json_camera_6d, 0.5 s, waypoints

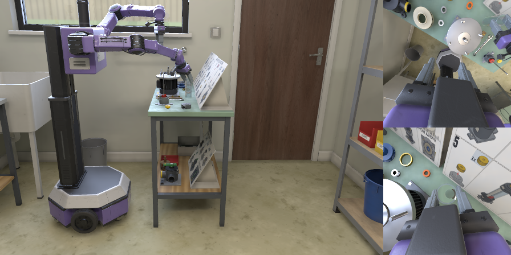R -22 -316 2068, 34 64 69, 78 21 -59, 44. L -221 -573 2130, -2 95 32, 39 30 -87, 60. Base. Camera 1248, 2 -95 -32
{"right": {"position": [-0.022, -0.316, 2.068], "rotation": [0.521, -0.737, 0.430, 0.781, 0.209, -0.588], "gripper": 0.044}, "left": {"position": [-0.221, -0.573, 2.130], "rotation": [0.923, -0.105, 0.371, 0.385, 0.298, -0.873], "gripper": 0.060}, "base": [0.000, 0.000, 0.000]}

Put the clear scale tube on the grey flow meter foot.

{"right": {"position": [-0.040, -0.367, 1.998], "rotation": [0.592, -0.718, 0.367, 0.701, 0.234, -0.674], "gripper": 0.034}, "left": {"position": [-0.221, -0.573, 2.130], "rotation": [0.923, -0.105, 0.371, 0.385, 0.299, -0.873], "gripper": 0.060}, "base": [0.000, 0.000, 0.000]}
